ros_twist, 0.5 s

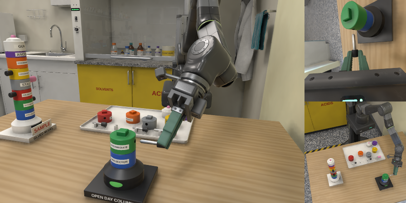R 854 -90 120, 53 -41 -74, -77 14 -62, 14. Base. Camera 1275 -80 331, -95 -8 -28, -9 100 1

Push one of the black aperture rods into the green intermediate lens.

twist: {linear: {x: -0.003, y: -0.024, z: 0.000}, angular: {x: 0.01, y: -0.02, z: 0.00}}
gripper: {position: 0.013}
cmd_vel: {linear: {x: 0.000, y: 0.000}, angular: {z: 0.000}}
